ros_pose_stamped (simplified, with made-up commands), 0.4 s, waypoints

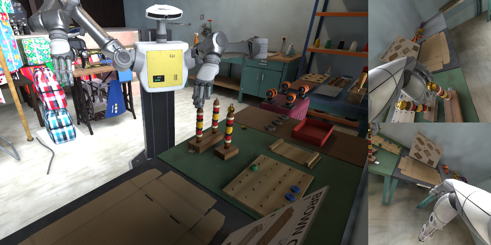R 424 -473 1079, 0 0 -100, 100 0 0, 104, tips 9 -10 133, 25 112 135, 7 113 135, -11 113 131. L 659 -12 1007, -1 0 -100, -76 65 1, 28, tips 15 -28 134, 26 -72 135, 6 -73 135, -11 -45 68. Base. Camera 1363 -344 1305, -84 32 -44, 35 94 1
right_pose: {position: {x: 0.4237, y: -0.4729, z: 1.0786}, orientation: {x: -0.707, y: -0.707, z: 0.000, w: 0.002}}
right_gripper: {position: 0.1037}
right_thumb: {thumb_x: 0.0088, thumb_y: -0.0100, thumb_z: 0.1331}
right_index: {index_x: 0.0249, index_y: 0.1123, index_z: 0.1349}
right_middle: {middle_x: 0.0065, middle_y: 0.1127, middle_z: 0.1353}
right_ring: {ring_x: -0.0114, ring_y: 0.1131, ring_z: 0.1313}
left_pose: {position: {x: 0.6588, y: -0.0123, z: 1.0067}, orientation: {x: 0.418, y: -0.908, z: -0.005, w: 0.005}}
left_gripper: {position: 0.0283}
left_thumb: {thumb_x: 0.0149, thumb_y: -0.0282, thumb_z: 0.1338}
left_index: {index_x: 0.0260, index_y: -0.0721, index_z: 0.1352}
left_middle: {middle_x: 0.0065, middle_y: -0.0732, middle_z: 0.1351}
left_ring: {ring_x: -0.0108, ring_y: -0.0452, ring_z: 0.0677}
base: {forward: 0.0000, left: 0.0000, turn_left: 0.000}

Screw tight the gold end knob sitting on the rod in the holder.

right_pose: {position: {x: 0.4236, y: -0.4729, z: 1.0787}, orientation: {x: -0.707, y: -0.707, z: 0.001, w: 0.002}}
right_thumb: {thumb_x: 0.0088, thumb_y: -0.0099, thumb_z: 0.1331}
left_pose: {position: {x: 0.6601, y: -0.0131, z: 1.0059}, orientation: {x: 0.751, y: -0.660, z: -0.001, w: 0.000}}
left_gripper: {position: 0.0276}
left_thumb: {thumb_x: 0.0148, thumb_y: -0.0289, thumb_z: 0.1345}
left_index: {index_x: 0.0261, index_y: -0.0715, index_z: 0.1352}
left_middle: {middle_x: 0.0065, middle_y: -0.0736, middle_z: 0.1351}
left_ring: {ring_x: -0.0108, ring_y: -0.0435, ring_z: 0.0707}
base: {forward: 0.0000, left: 0.0001, turn_left: 0.000}
